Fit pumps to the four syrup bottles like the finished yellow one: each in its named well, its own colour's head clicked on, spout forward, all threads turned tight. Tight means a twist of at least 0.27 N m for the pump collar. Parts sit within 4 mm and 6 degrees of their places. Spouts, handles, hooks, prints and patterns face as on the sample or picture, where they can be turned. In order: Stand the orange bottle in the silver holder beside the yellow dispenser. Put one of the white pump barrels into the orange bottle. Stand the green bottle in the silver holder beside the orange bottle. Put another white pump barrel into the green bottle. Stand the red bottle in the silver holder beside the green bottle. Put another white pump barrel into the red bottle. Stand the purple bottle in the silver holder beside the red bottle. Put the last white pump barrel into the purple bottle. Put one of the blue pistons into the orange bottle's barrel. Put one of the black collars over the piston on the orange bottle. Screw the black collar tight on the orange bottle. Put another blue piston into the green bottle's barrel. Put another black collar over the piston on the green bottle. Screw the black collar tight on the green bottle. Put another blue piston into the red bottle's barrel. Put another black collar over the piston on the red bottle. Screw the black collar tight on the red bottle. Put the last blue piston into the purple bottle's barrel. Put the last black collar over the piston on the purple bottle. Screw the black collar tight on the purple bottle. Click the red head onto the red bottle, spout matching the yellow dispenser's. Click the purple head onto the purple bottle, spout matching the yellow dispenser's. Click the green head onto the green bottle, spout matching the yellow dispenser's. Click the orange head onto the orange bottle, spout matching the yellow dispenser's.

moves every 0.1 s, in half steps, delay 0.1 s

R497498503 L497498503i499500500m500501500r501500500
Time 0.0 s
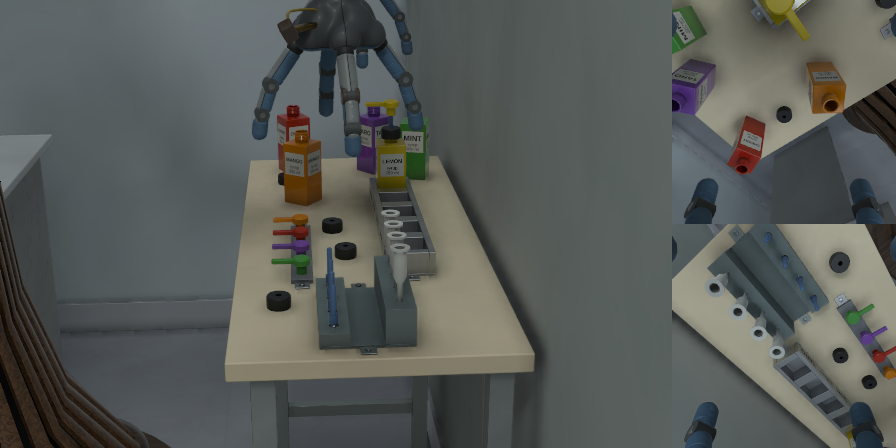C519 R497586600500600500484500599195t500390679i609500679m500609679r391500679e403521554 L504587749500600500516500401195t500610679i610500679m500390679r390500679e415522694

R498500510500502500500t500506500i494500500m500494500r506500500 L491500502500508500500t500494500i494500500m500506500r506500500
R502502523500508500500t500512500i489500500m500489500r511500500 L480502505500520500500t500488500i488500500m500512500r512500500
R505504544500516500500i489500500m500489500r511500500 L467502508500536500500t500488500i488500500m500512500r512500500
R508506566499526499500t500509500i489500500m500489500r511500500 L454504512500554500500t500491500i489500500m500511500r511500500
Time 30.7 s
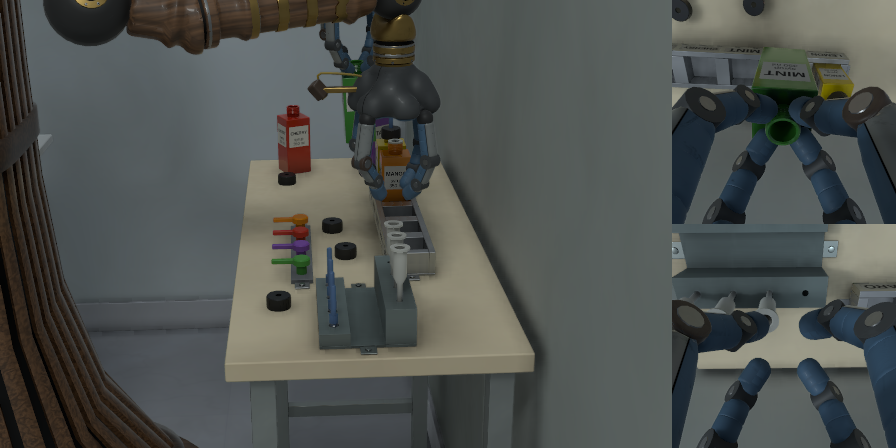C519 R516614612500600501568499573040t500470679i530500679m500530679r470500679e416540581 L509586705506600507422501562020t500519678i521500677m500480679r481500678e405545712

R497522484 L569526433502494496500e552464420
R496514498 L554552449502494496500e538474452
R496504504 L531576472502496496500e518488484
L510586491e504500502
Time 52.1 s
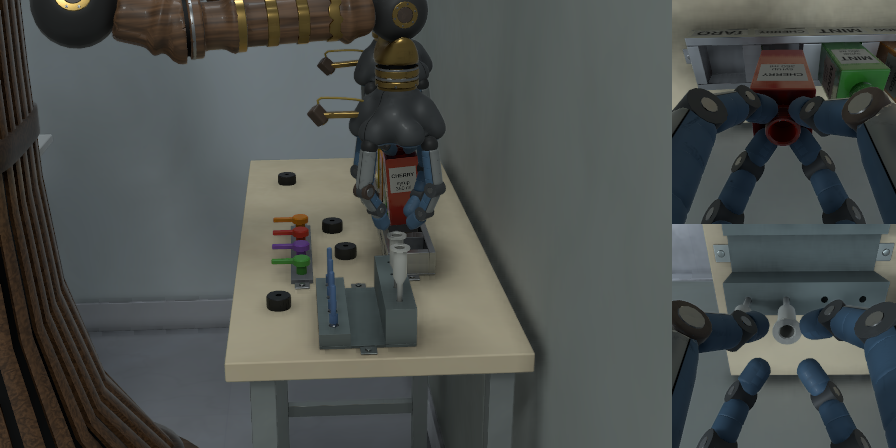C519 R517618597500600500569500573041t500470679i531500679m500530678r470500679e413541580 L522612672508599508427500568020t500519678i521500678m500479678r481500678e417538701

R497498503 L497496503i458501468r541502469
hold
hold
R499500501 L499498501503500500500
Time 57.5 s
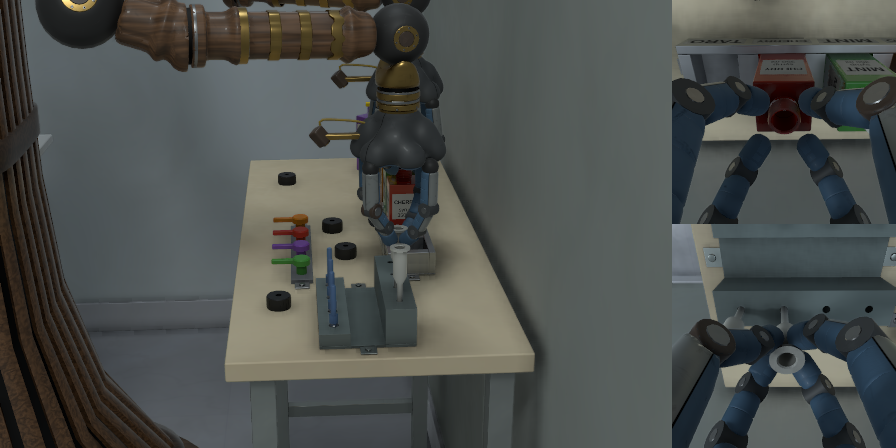C519 R517625598500600500568500573014t500486679i517500678m500519678r484500679e414541581 L525620675500600502427499568040t500530679i530500679m500470679r470500679e424536700

R498426504e509490481 L496420520500492500500
R498428513e514490479 L494424541500490500500
R500440535 L492444569500488500500
R504454564 L491466594500486500500e493510522
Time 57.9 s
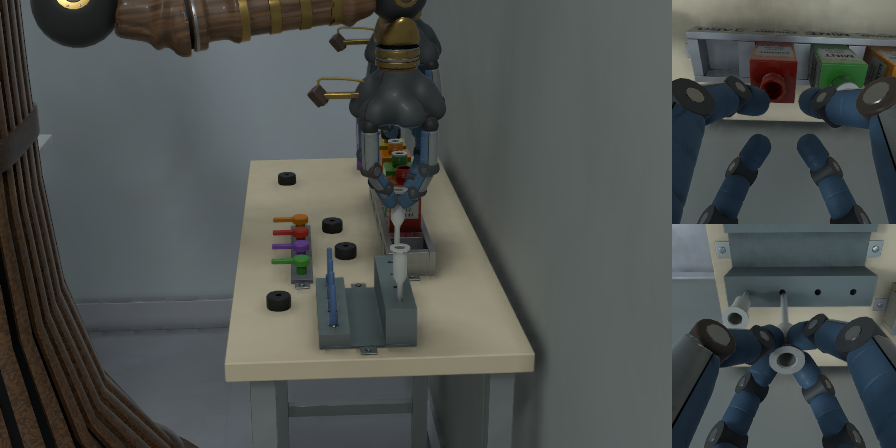C519 R517609599500600500568500573014t500486679i517500678m500519678r484500679e414540579 L524604679500600502423499564040t500530679i530500679m500470679r470500679e422537701

R506462587 L492484607499484501500
R506466597 L490496609499484501500
R506470599 L490500609500486500500
R505470598 L489502604501486501500
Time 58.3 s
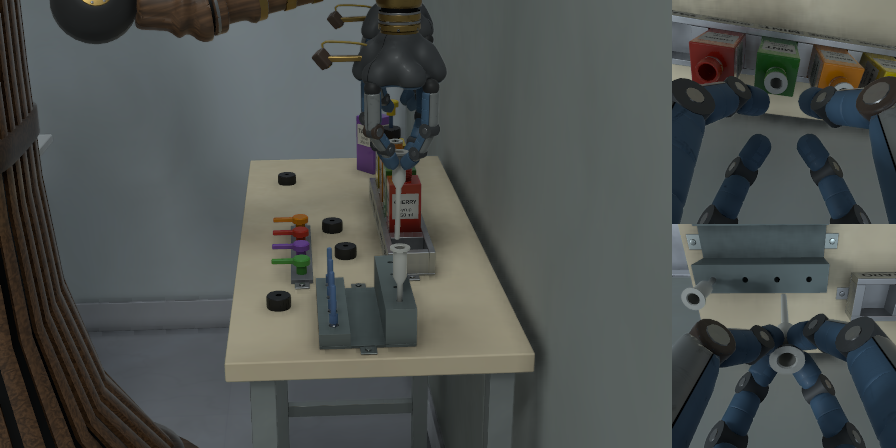C519 R518601616500600500568500573014t500486679i517500678m500519678r484500679e420540582 L523600700500600501417500555040t500530679i530500679m500470679r470500679e419540708

R505470598e550488520 L489502604501484501500
R505470598 L488504606500484500500
R506470599 L489502604501484499500e503504521
R506470599 L490502606501484499500e509500516
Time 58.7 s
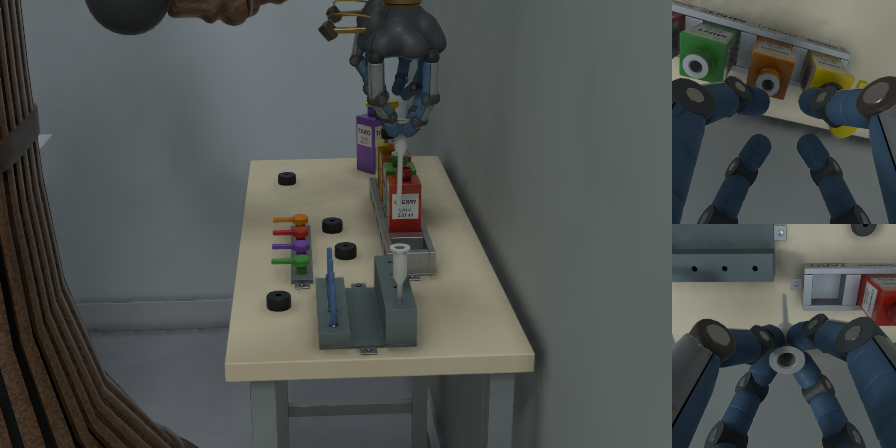C519 R520594637499600499568501573014t500486679i517500678m500519678r484500679e430538587 L521601723500600501411500545040t500530679i530500679m500470679r470500679e418543716

R506470599 L490504606500484500500
R506470597 L489504607500484500500
R507474594 L489502604500484500500
R506480587 L489502604501484499500
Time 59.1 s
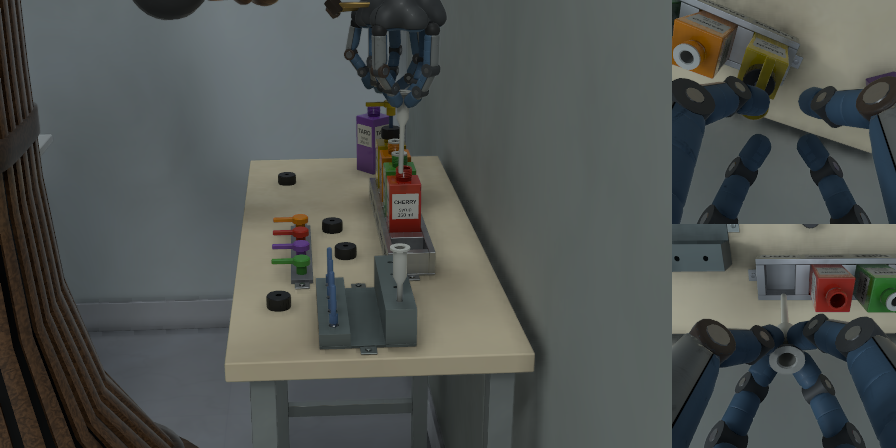C519 R523588659499600499569501573014t500486679i517500678m500519678r484500679e442534595 L520602747500600500406500534040t500530679i530500679m500470679r470500679e419544721

R502494568 L489502604501484499500
R500506548e527486521 L489504604501486499500e535490514
R499516525 L489506601500486500500
R500518506 L491508597500486500500
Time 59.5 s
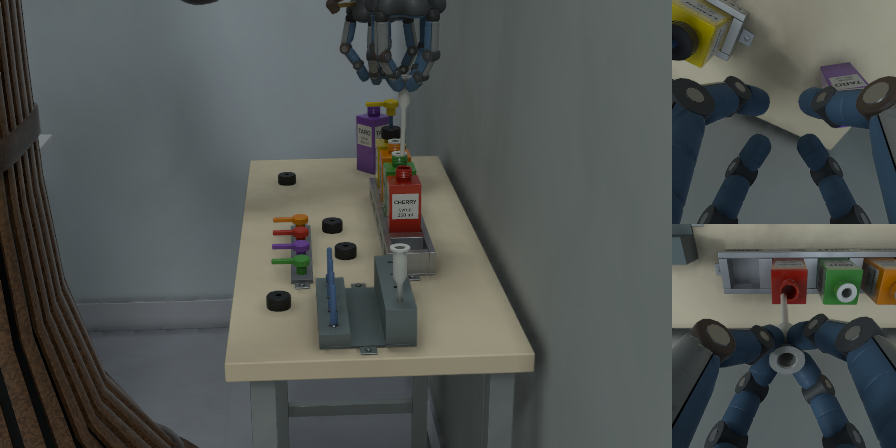C519 R524587675499600499568501573014t500486679i517500678m500519678r484500679e451530603 L518603773500600500402500521040t500530679i530500679m500470679r470500679e426542726

R499512499 L491516594501486499500
L492526583501488499500
L493538558503492500500
L496546528503494500500
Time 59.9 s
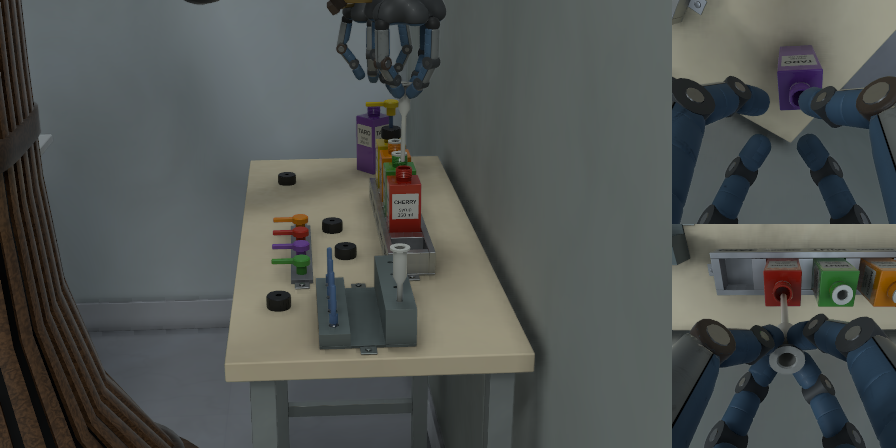C519 R524590675500600500568501573014t500486679i517500678m500519678r484500679e450531603 L517607791500600499401500513040t500530679i530500679m500470679r470500679e431540731

Rt500510495r515500492 L498540507501496499500
L499526499
L497510497501498499500
Le507496493
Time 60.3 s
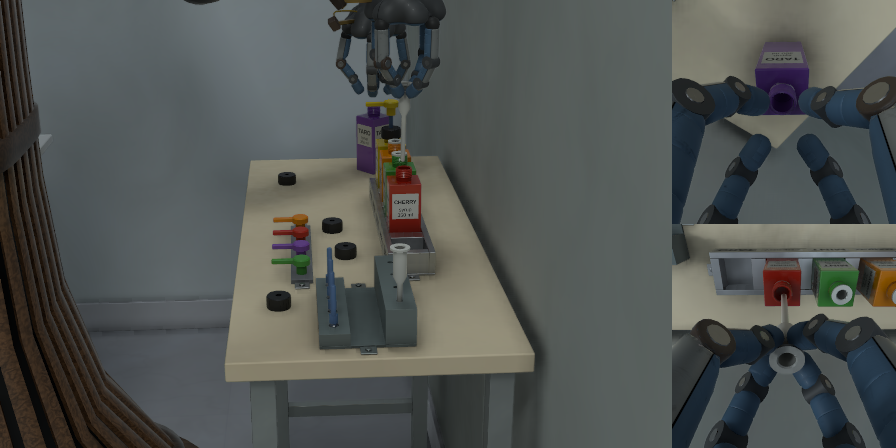C519 R524590676500600500568500573014t500486679i517500678m500519678r484500679e450531603 L517615795500600499400500509040t500530679i530500679m500470679r470500679e432540734

L497498497501500499500
hold
hold
hold
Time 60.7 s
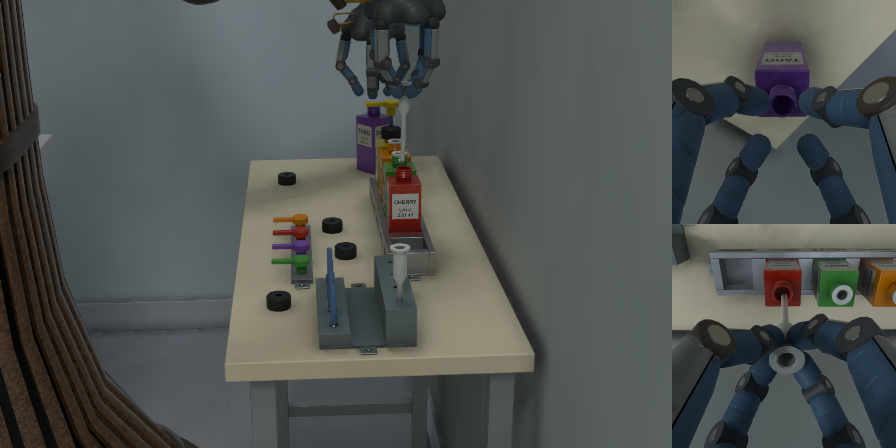C519 R524590675500600500568500573014t500486679i517500678m500519678r484500679e450531603 L517616795500600500400500509040t500530679i530500679m500470679r470500679e432540733

R497498497 L499498496
R499498496 L500498494
hold
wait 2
R496512496501498499500 L496506498
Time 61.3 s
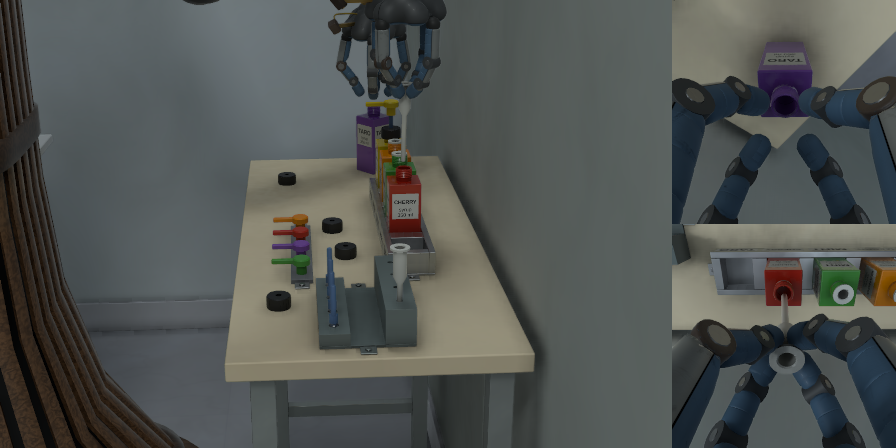C519 R524590675500600500568500573014t500486679i517500678m500519678r484500679e450531603 L517616794500600500400500509040t500530679i530500679m500470679r470500679e432540732

R496526493503498497500 L496516498500498500500
R497544494 L494522500
R497558497 L497522500500498500500
R499566499 L497524500
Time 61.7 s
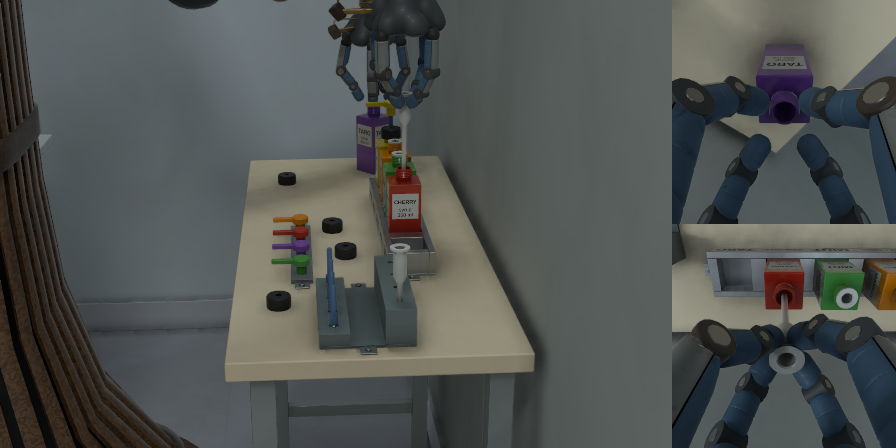C519 R524595674500600501568499573014t500486679i517500678m500519678r484500679e447533603 L517619794500600500400500508040t500530679i530500679m500470679r470500679e432540733

R499566499 L499522499
R496558498 L496520498
R496548498 L497516500
R496542498
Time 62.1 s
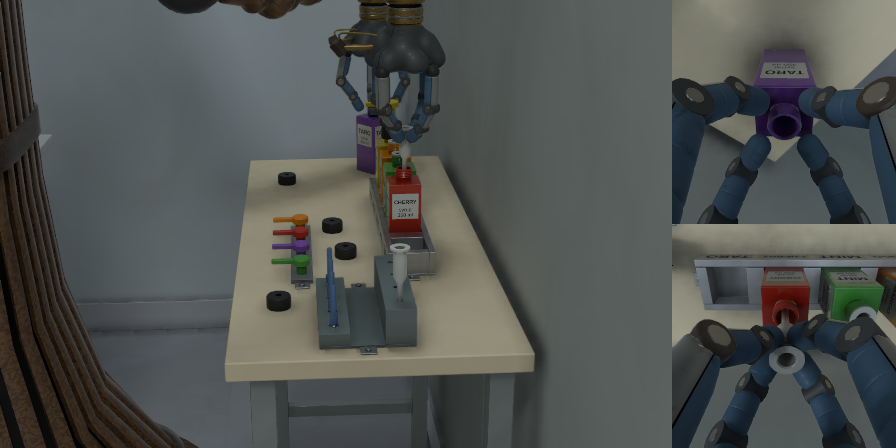C519 R524610674500600501568499574014t500486679i517500678m500519678r484500679e445534605 L517625794500600500400500508040t500530679i530500679m500470679r470500679e432540734

R497538500e507496505
R499530499
R500522497
hold
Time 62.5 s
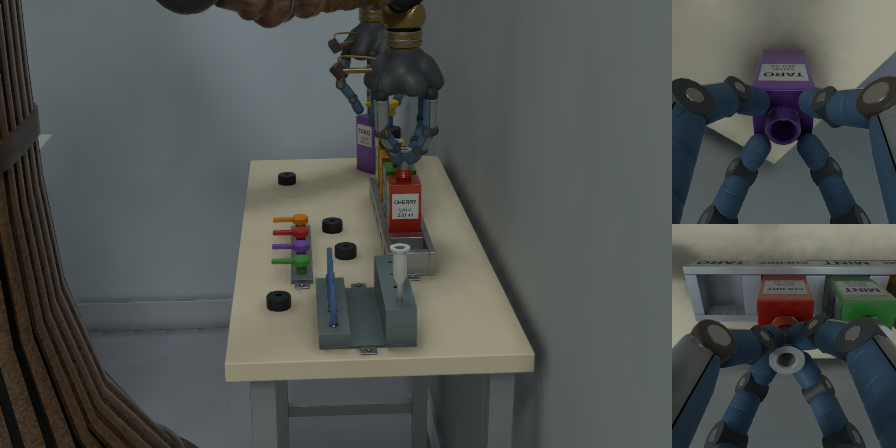C519 R524619674500600501568499574013t500486679i517500678m500519678r484500679e445535606 L516626795500600500400500508040t500530679i530500679m500470679r470500679e432540734

hold
hold
hold
R497500497501502501500t500507496i489500495m500488494r511500494
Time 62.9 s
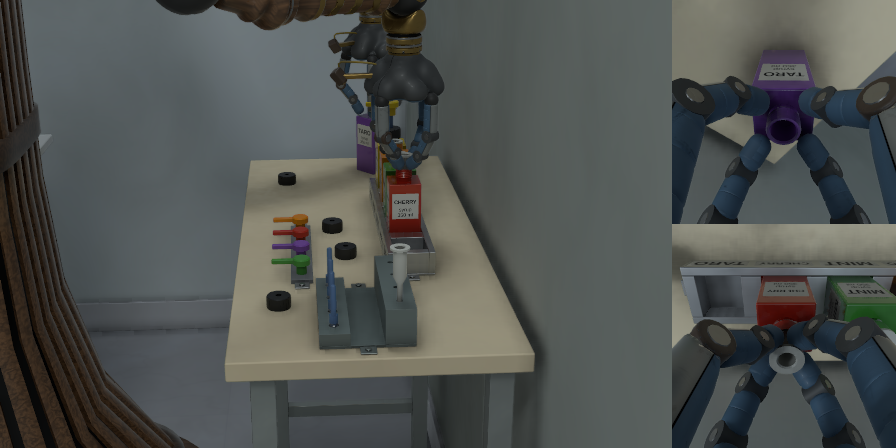C519 R524620674501600501568499574013t500486679i517500678m500519678r484500679e445535606 L517626795500600500400500508040t500530679i530500679m500470679r470500679e432540734

R499502496t500502499i496500498m500496498r504500498
Rt500499500i501500500m500501500r499500500
R499500499t500499500m500501500
R499500499t500498500i502500500m500502500r498500500
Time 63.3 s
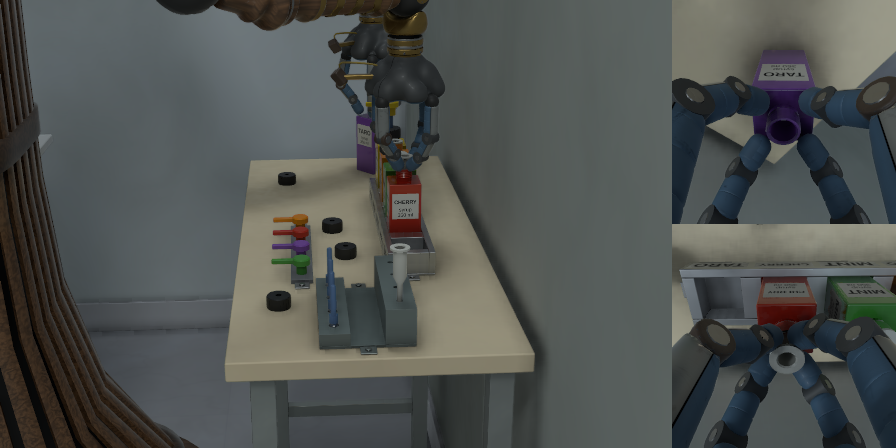C519 R524621674500600502568499573016t500485679i518500679m500520679r483500679e445535606 L517626795500600500400500508040t500530679i530500679m500470679r470500679e432540734

R499500499t500498499i502500499m500502499r498500499
R497502497t500493499i506500499m500506499r494500499
Rm500505500r495500500
R497502500i504500501m500503501
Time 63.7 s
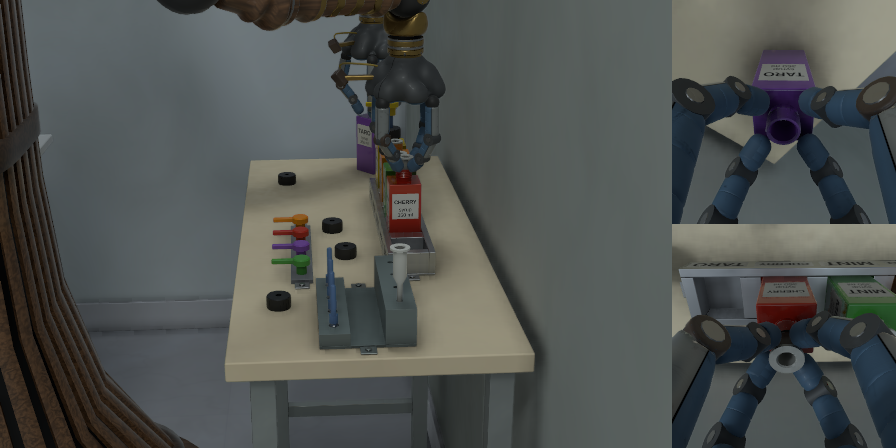C519 R525621674500600502568499573021t500482679i520500678m500523678r480500678e445535607 L517626795500600500400500508040t500530679i530500679m500470679r470500679e432540734

R497504500m500499501
R499506499m500497500
R499508499i498500500m500497500
R497510500
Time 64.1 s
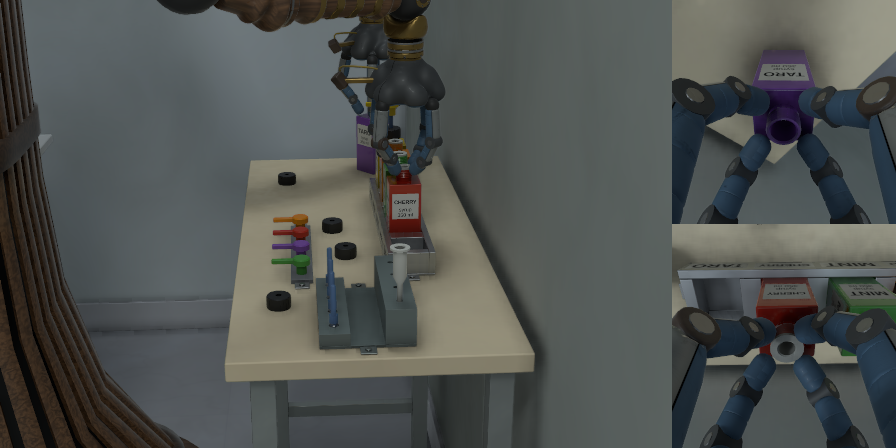C519 R525622674500600501568499573028t500477678i525500679m500525679r477500679e445535607 L517626795500600500400500508040t500530679i530500679m500470679r470500679e432540734

R496510498
R497508497
R497506497
hold
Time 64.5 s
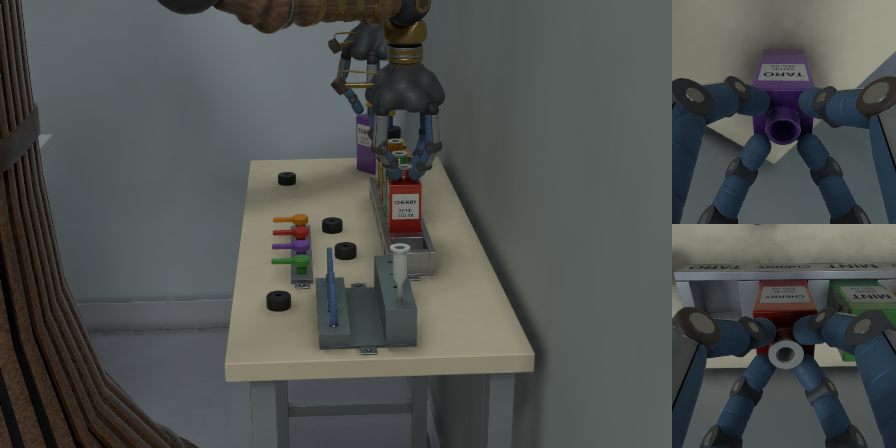C519 R525624674500600502568499573027t500477678i524500679m500524679r477500679e445535607 L516626795500600500400500508040t500530679i530500679m500470679r470500679e432540734

hold
Rm500499499
Rm500498499
Rt500497500i502499499m500502499r497500500 Lt500497500i498500500m500503500r502500500
Rt500493500i507499499m500507499r493500500 L499500499t500495500i496500500m500505500r505500500
Ri509499499m500508499 L499500499500502500500t500495500i496500500
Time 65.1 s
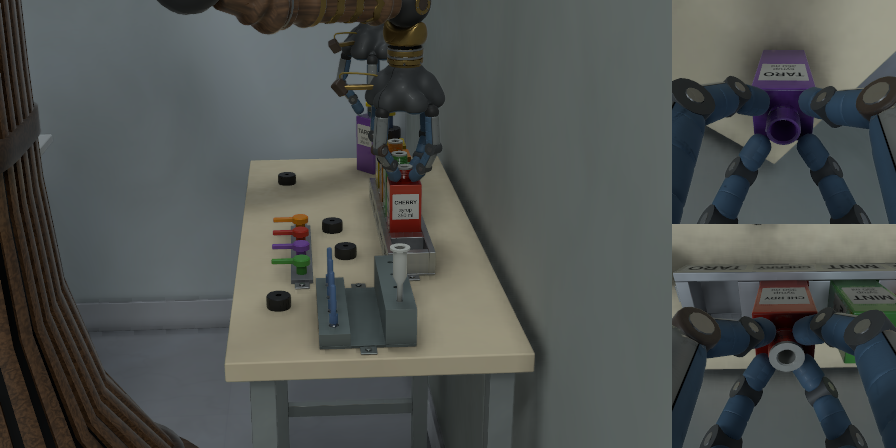C519 R525625674500600502568499573028t500477678i523500679m500524679r476500679e445535608 L517626795500600500400500508039t500529679i530500679m500470679r471500679e432540734

R499496499i506500500m500506500 Lt500495500i495500500m500505500r505500500
R499494499i502501501m500502501 L499498499t500495500i495500500m500505500r505500500
Lt500495500i495500500m500505500r505500500
Lt500497500i495500500m500505500r505500500
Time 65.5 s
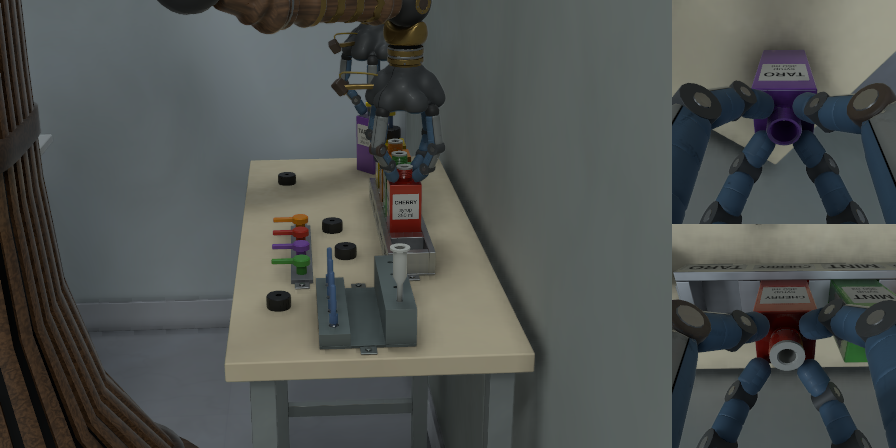C519 R525624674500600502568499573041t500470678i531500678m500531678r470500679e445535608 L517626795500600500400500508027t500523679i524500679m500476679r476500679e432540734

Lt500500499i495500500m500501500r501500500
Lt500493496i491500495m500510495r509500495
Lt500481489i475500484m500526484r526500484
Lt500470481i462499471m500539471r540500471
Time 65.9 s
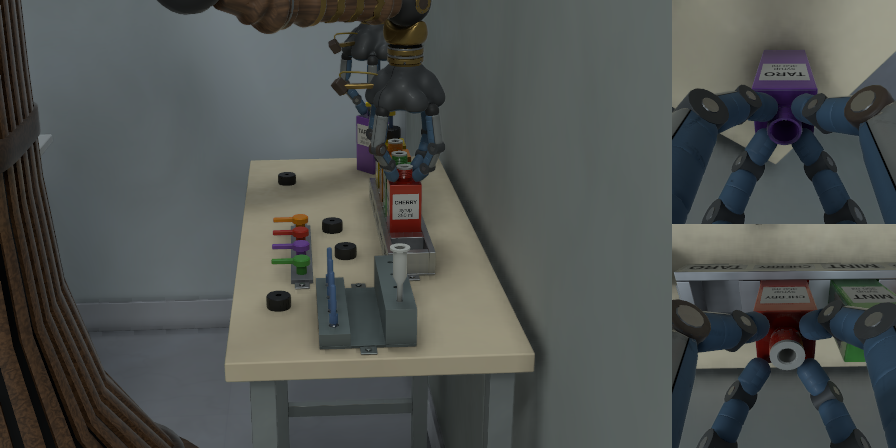C519 R525624674500600502568499573041t500470678i530500679m500530679r470500679e445535608 L517626795500600500400500508022t500521679i521500679m500479679r479500679e433540734

Lt500469479i459500468m500542467r542500467
Li460500469m500542468r541500468
R496498498
Lt500471480
Lr541501469
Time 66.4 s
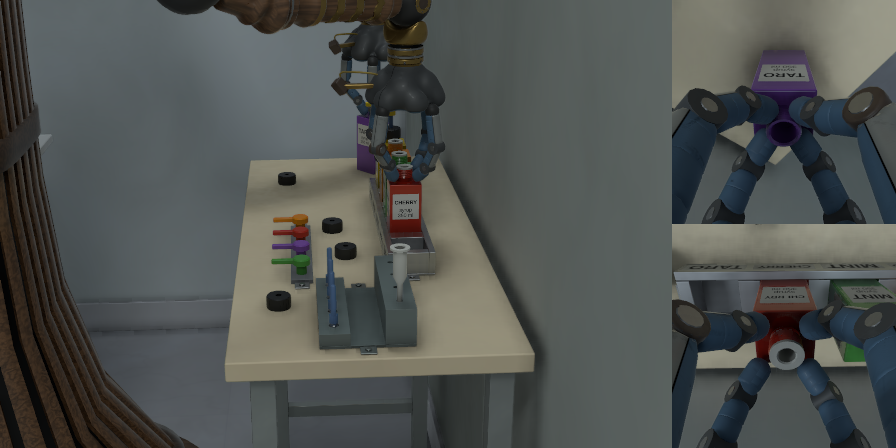C519 R525624674500600502568499573041t500470678i530500679m500530679r470500679e445535607 L517626795500600500400500508020t500519678i520500678m500480678r480500678e432540734

hold
hold
L496494498
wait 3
R499484499 L499480499
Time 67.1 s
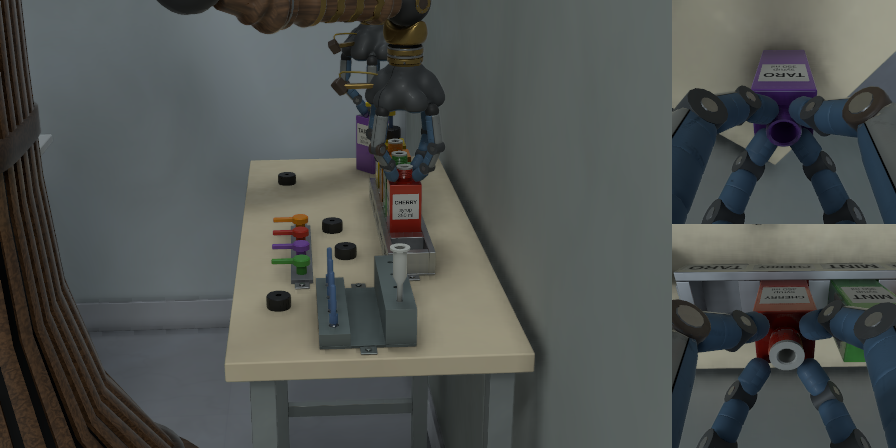C519 R525624674500600501568499573041t500470678i530500679m500530679r470500679e445535607 L517626795500600500400500508020t500519678i520500678m500480678r480500678e432540734

R497468497 L495464494500502500500
R496456490 L480458475500504500500
R494452476 L461456454500504500500
R493462447 L445460434500506500500
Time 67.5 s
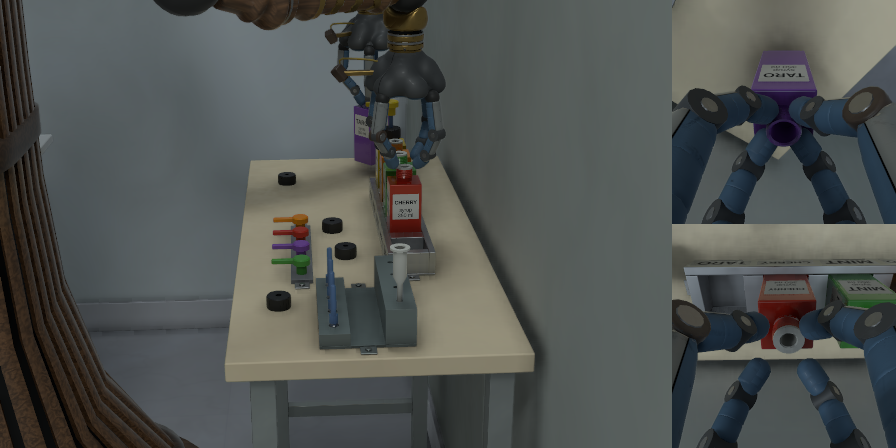C519 R525616672500600501568499573041t500470678i530500679m500530679r470500679e443535605 L513618790500600500401500511020t500519678i520500678m500480678r480500678e425543732

R489478419e471508459 L436466423501508499500
R489490402e464510454 L433472417500510500500
R490494396e462510458 L436474417500510500500
R491498395e461510463 L443476414500510500500
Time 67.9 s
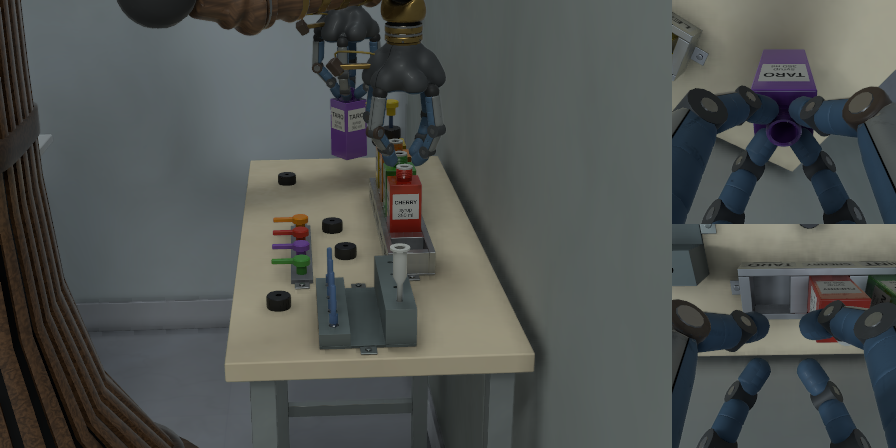C519 R523613655500600502568498573041t500470678i530500679m500530679r470500679e436538598 L501612775501600502401501517020t500519678i520500678m500480678r480500678e405549735

R493498393e462506464 L449476411499510501500
R491498395497500500500e463504468 L458474406499510501500
R490498393e466504469 L467472401497510500500
R488498392e469502469 L476470395497512500500
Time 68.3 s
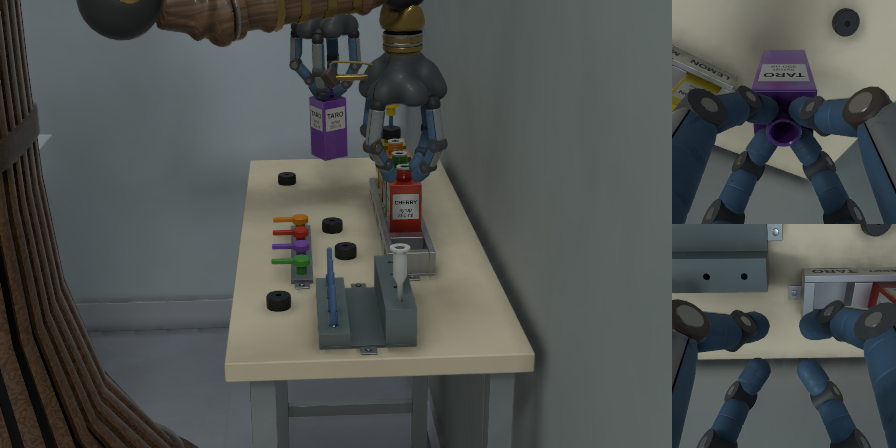C519 R521612629501600502568498573041t500470678i530500679m500530679r470500679e423541588 L490606752502600503403502525020t500519678i520500678m500480678r480500678e385551750

R488498392e475500469 L481470396500512500500
R490496393e477496469 L488470395500512500500
R490498393e482494468 L494470395500512500500
R490500396e485492468 L500468395500512500500
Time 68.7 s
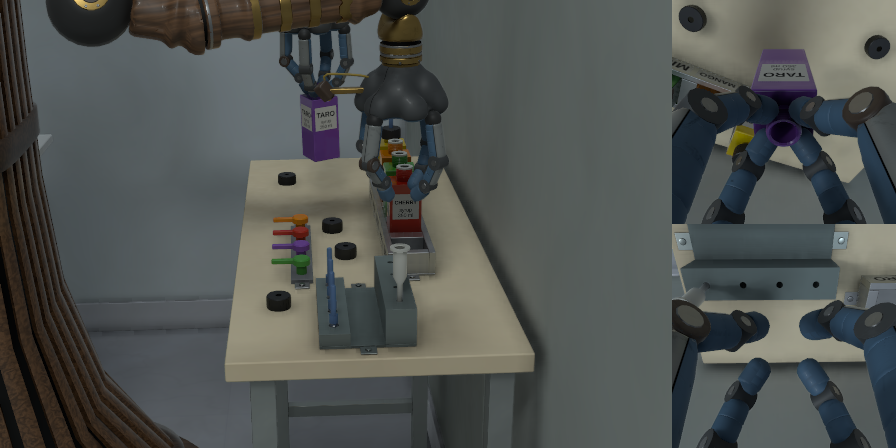C519 R519612608501600502568498573041t500470678i530500679m500530679r470500679e417541584 L488601732503600504406502533020t500519678i520500678m500480678r480500678e384551751

R489502402e487492468 L502468398500512500500
R491508419497500500500 L508468398500512500500
R493518439 L511468399501512499500
R495522467 L515468400501512499500
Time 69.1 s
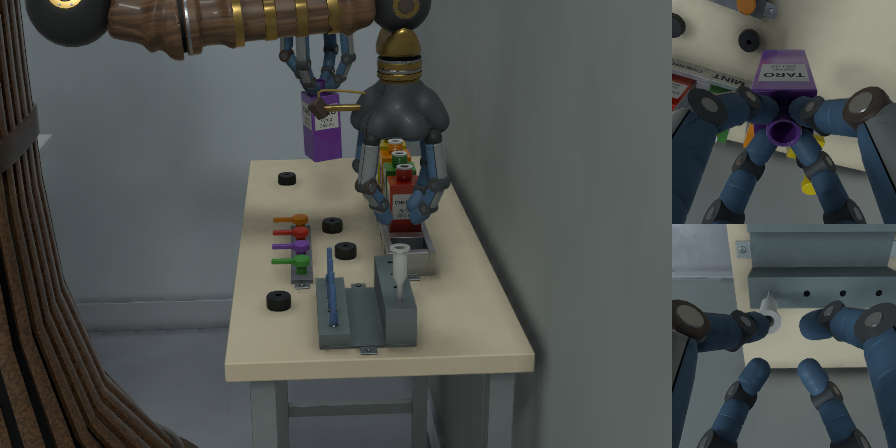C519 R517614588501600501568499573041t500470678i530500679m500530679r470500679e413540577 L489594709504600504409502541020t500519678i520500678m500480678r480500678e390551742

R498520489 L520468403501512499500
R499512501 L529468404501512499500
L534470407501510499500
L543470410501510499500e549474405
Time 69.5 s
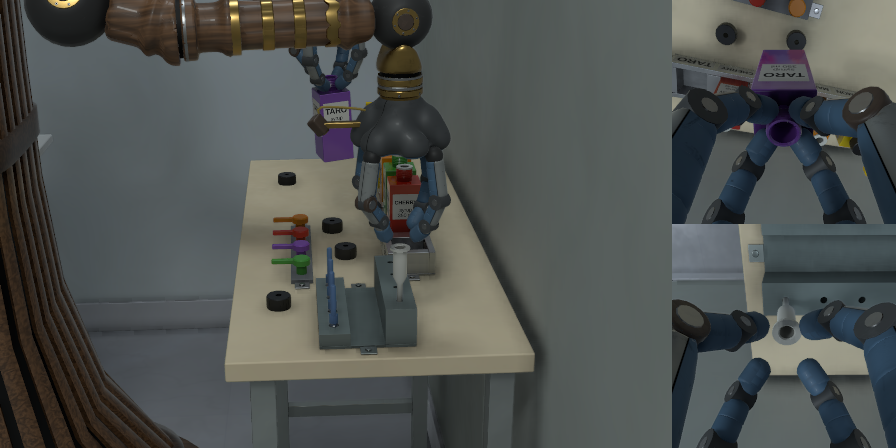C519 R517618585500600501568499573041t500470678i530500679m500530679r470500679e413540577 L495588687505600506413502550020t500519678i520500678m500480678r480500678e398549726

R497498503 L551470413501512499500
L558472418501512499500
L567476426501510499500
L570488428500510497500
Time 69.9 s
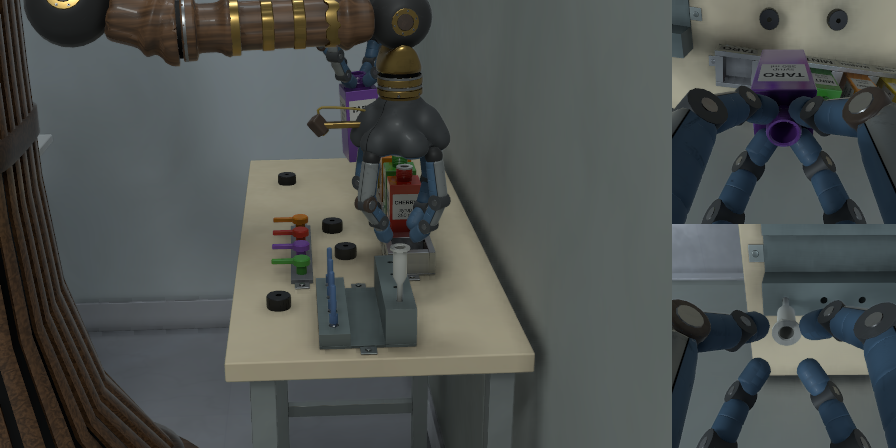C519 R517618585501600501568499573041t500470678i530500679m500530679r470500679e412540577 L509582666505600507418500557020t500519678i520500678m500480678r480500678e413540702

L570502431502510496500
L557532443502510496500
L542562457500510497500
L524584479500508497500
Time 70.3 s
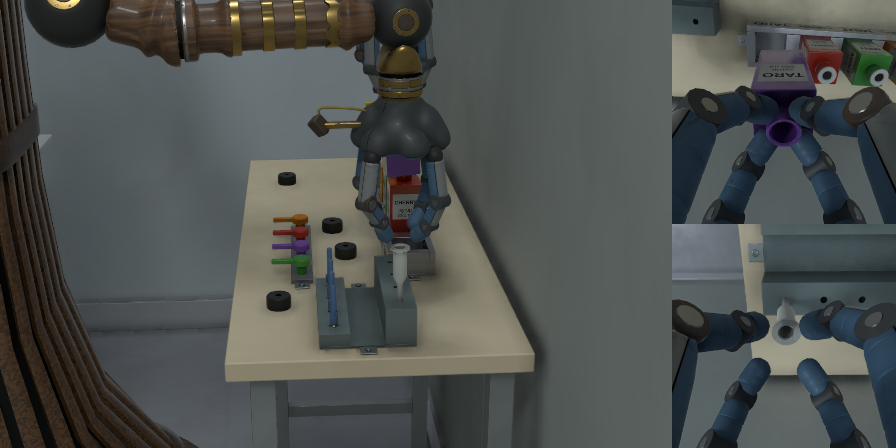C519 R517618585501600501568499573041t500470678i530500679m500530679r470500679e412540577 L521587653506599508422500563020t500519678i520500678m500480678r480500678e422533693

L507590493500508497500
L499584501500508497500
L494568503e501500501
L496546504497504497500e501500499
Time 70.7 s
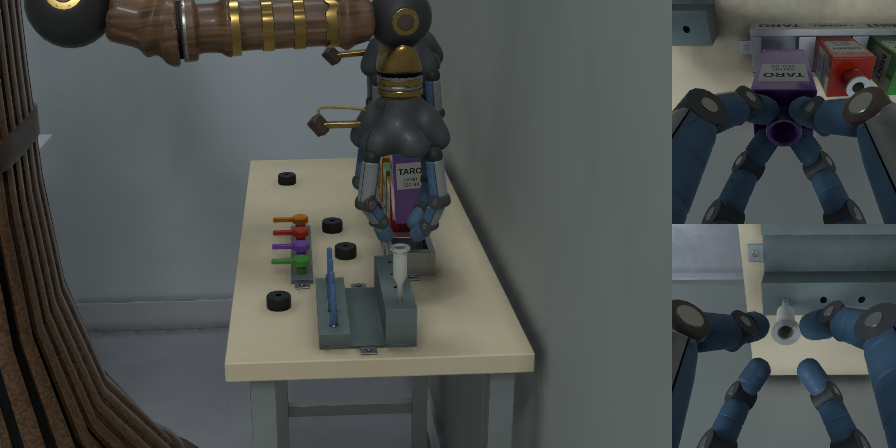C519 R517618585501600500568499573041t500470678i530500679m500530679r470500679e412540577 L524608651507599509426499567020t500519678i520500678m500480678r480500678e426531693

L496530504
L496514504t500472481i460501469m499542467
hold
hold
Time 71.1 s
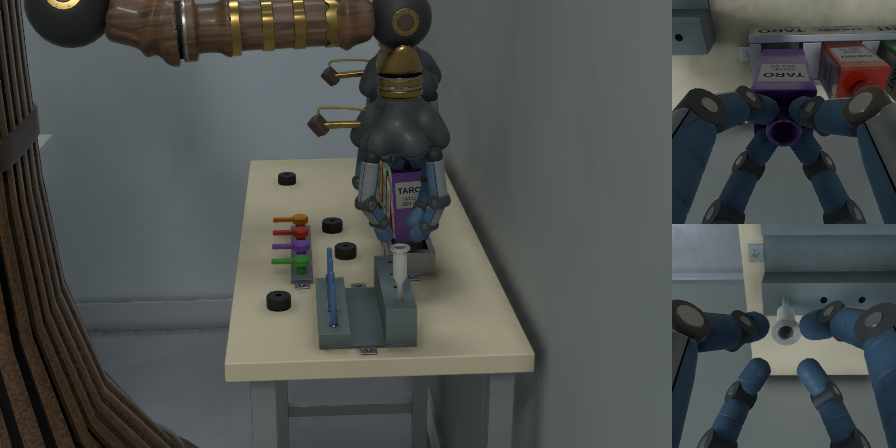C519 R517618585501600501568499573041t500470678i530500679m500530679r470500679e412540577 L524612651508599508427500568020t500520678i520500678m500480678r480500678e425532693

hold
hold
L497498503
R496496504 L497498506
hold
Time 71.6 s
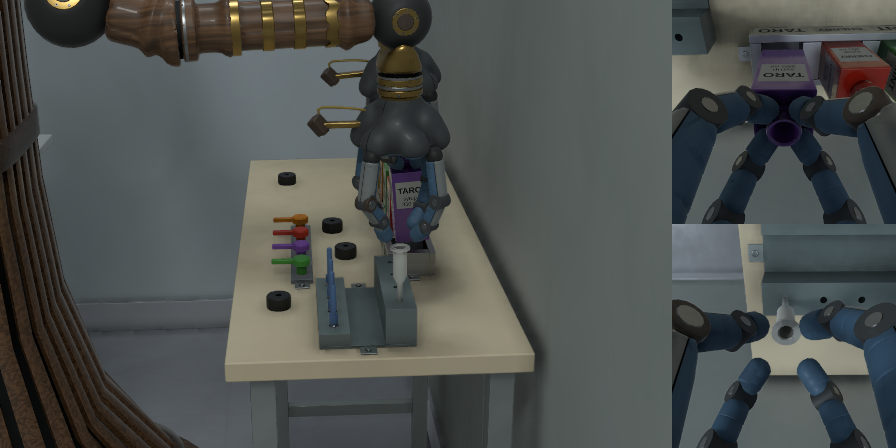C519 R517618585501600501568499573041t500470678i530500679m500530679r470500679e412540577 L524613651508599508427500568020t500520678i520500678m500480678r480500678e425532693

hold
R497498503
hold
L496498501503500500500
R499500501 L496502501
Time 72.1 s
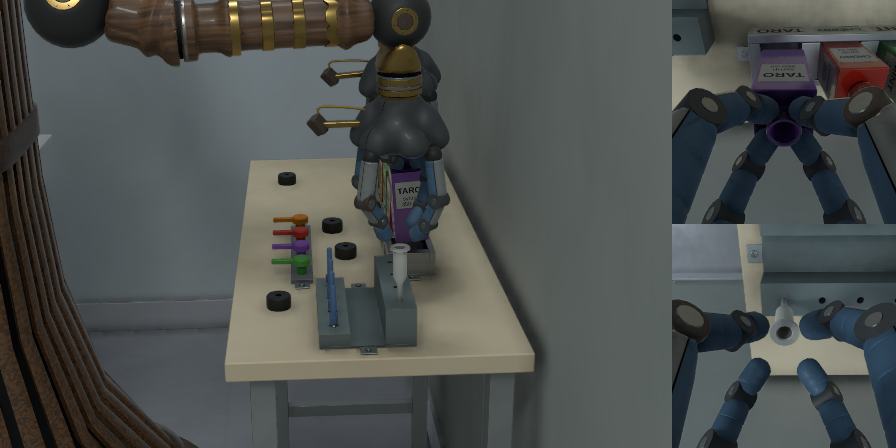C519 R517618585501600501568499573041t500470678i530500679m500530679r470500679e412540577 L524613652508599508427500568020t500520678i520500678m500480678r480500678e425532694

R499504501 L496504501501500499500
R497504503 L497506500501500499500
R498506504499500501500 L497506500501500499500
R498508504 L496506501
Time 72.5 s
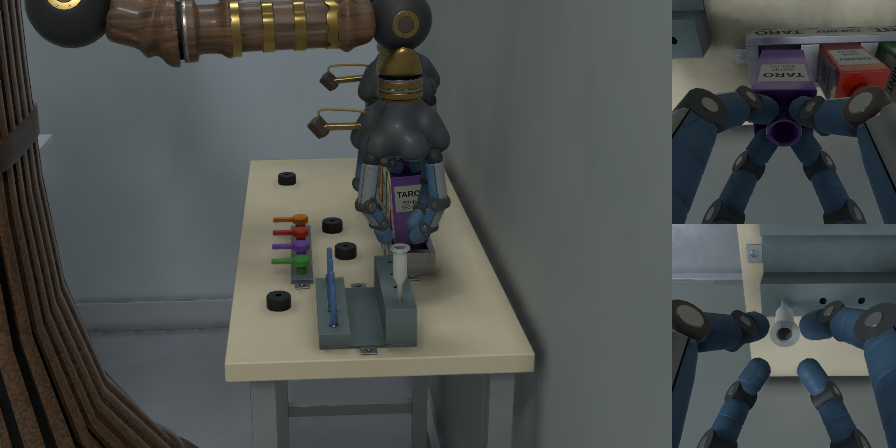C519 R517619586500600500568499573041t500470678i530500679m500530679r470500679e413540577 L523615651508599510427499568020t500520678i520500678m500480678r480500678e425532693

R499506501 L493504498
R497504503 L490500495
R497504503 L492498494
R497506503 L494500500499502501500
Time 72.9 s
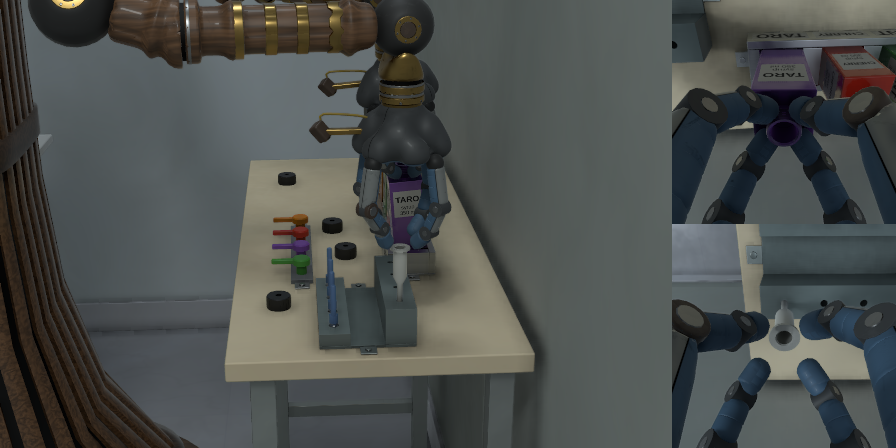C519 R517621586500600500568500573041t500470678i530500679m500530679r470500679e413540577 L522616651508599510427499568020t500520678i520500678m500480678r480500678e425532693

R497506503 L500500506496500504500
R497508503 L502500509494500505500
R499508501 L505502509494500505500
R499506501 L504502510494500505500
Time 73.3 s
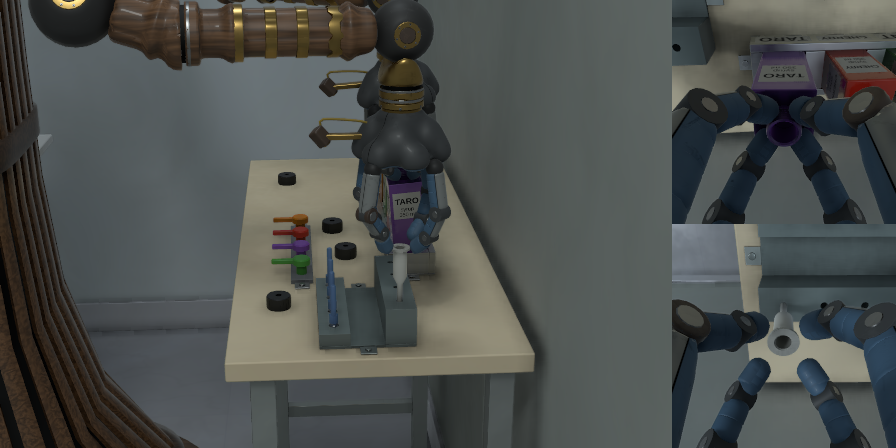C519 R517623586500600500568500573041t500470678i530500679m500530679r470500679e414540578 L523617651506599508427499569020t500520678i520500678m500480678r480500678e426532693

R496506501 L502500509
R496508501 L502502509497500503500
R496508501 L502504509497500503500
R497506503 L502504509497500503500
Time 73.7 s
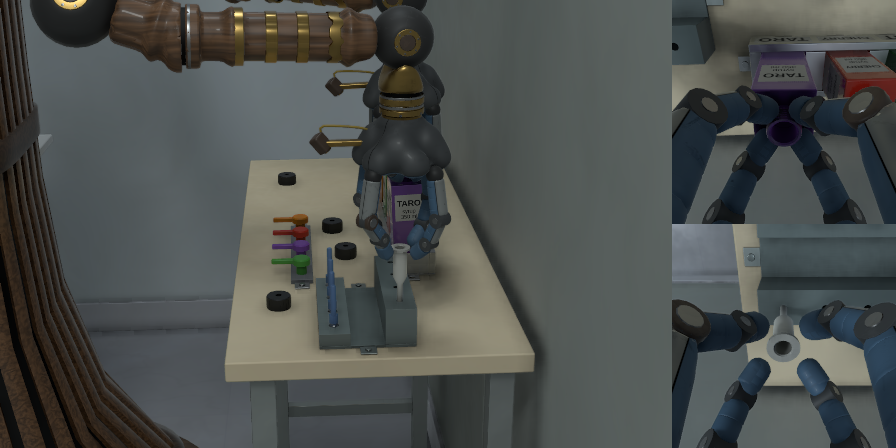C519 R517625586500600500568500573041t500470678i530500679m500530679r470500679e414540578 L524618652503600505427499569020t500520678i520500678m500480678r480500678e428531694

R497506503 L501504507497500503500
R499508501 L501504507
R499506501 L501506504497500500500
L500506503497500500500
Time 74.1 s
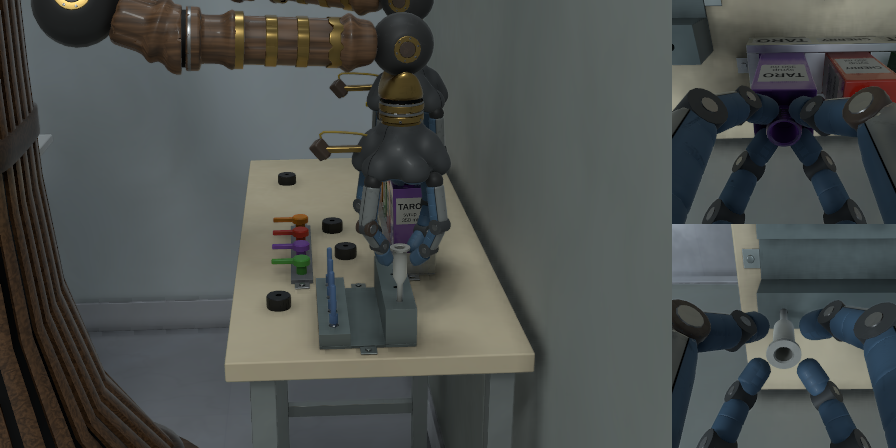C519 R517627586500600500568500573041t500470678i530500679m500530679r470500679e414540579 L525620653501600503427499569020t500520678i520500678m500480678r480500678e430530694

L498506504499500501500
L500504506499500501500
L498504504
R497498503 L497506503
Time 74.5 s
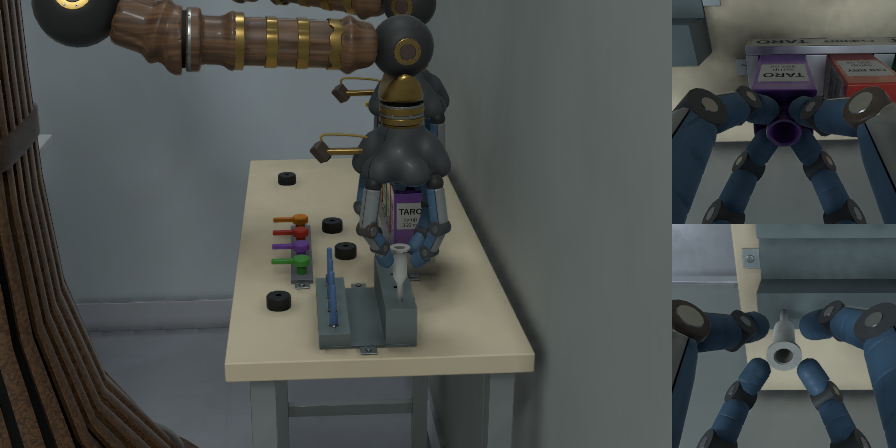C519 R517628586500600500568500573041t500470678i530500679m500530679r470500679e414540579 L525623654500600502427499569020t500520678i520500678m500480678r480500678e431530694

L497508503
L499506501t499472481i460502469r541502468
L499504501
hold
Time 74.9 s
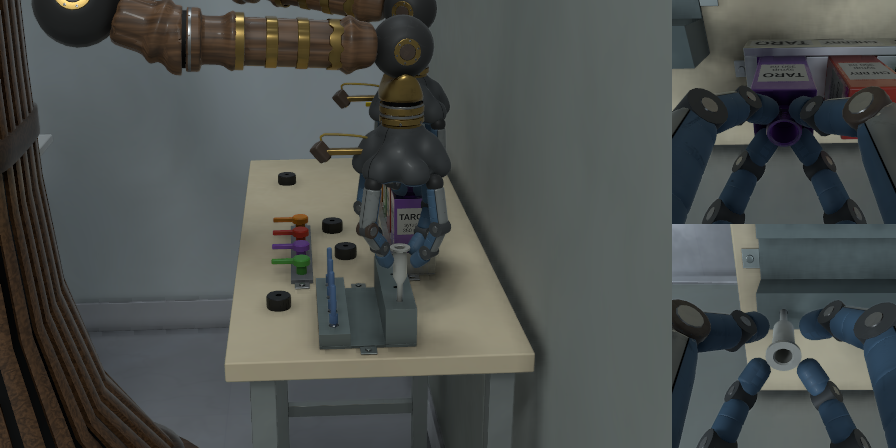C519 R517628586500600500568500573041t500470678i530500679m500530679r470500679e414540579 L525625654500600502427499569020t500520678i520500678m500480678r480500678e432529694

hold
R496498501i499500500m500499500r501500500 Lt499474484i464501473m499538472r538501472
Rt500504500i495500500m500495500r505500500 Lt500488494i482501490m500519490r519501490
Lt500501500i500500501m500501500r501500500
Ri495500500m500495500r505500500 L496496501i501500500m500499500r499500500
